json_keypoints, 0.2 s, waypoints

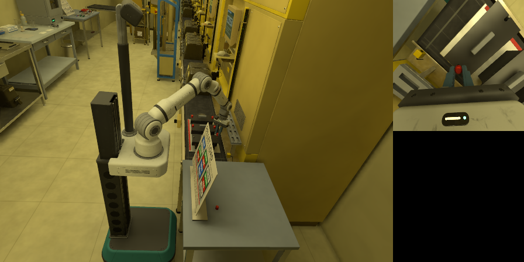R 518 396 91, -13 -17 -98, -78 63 0, 17. Base. Camera 209 -997 1048, 9 82 -56, 99 -3 10
{"arm": {"points": [534.3, 416.0, 208.6, 532.7, 384.3, 91.4, 504.1, 407.5, 91.3]}, "base": [0.0, 0.0, 0.000]}

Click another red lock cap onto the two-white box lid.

{"arm": {"points": [534.5, 416.1, 207.1, 529.9, 387.3, 89.8, 507.8, 405.1, 89.7]}, "base": [0.2, 0.0, 0.000]}
